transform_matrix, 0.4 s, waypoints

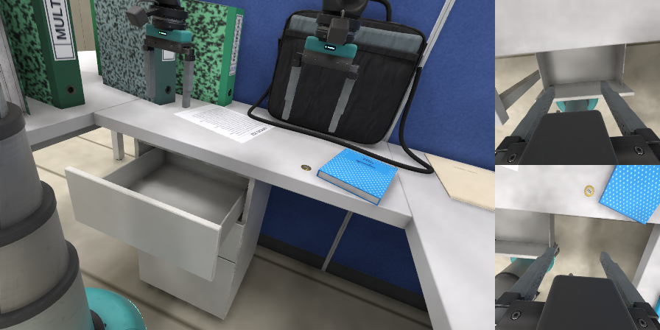R 346 -348 915, 0 0 -100, 0 -100 0, 80. L 337 -38 883, 0 0 -100, 0 -100 0, 80. Camera -146 -374 1061, 84 22 -49, 34 -93 16
right matrix: 1.000 -0.001 -0.003 0.346 -0.001 -1.000 -0.002 -0.348 -0.003 0.002 -1.000 0.915; gripper: 0.080
left matrix: 1.000 -0.001 0.000 0.337 -0.001 -1.000 0.000 -0.038 0.000 0.000 -1.000 0.883; gripper: 0.080

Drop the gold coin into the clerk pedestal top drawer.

right matrix: 1.000 -0.001 -0.002 0.351 -0.001 -1.000 -0.001 -0.349 -0.002 0.001 -1.000 0.859
left matrix: 1.000 -0.001 0.000 0.340 -0.001 -1.000 0.000 -0.035 -0.001 0.000 -1.000 0.829
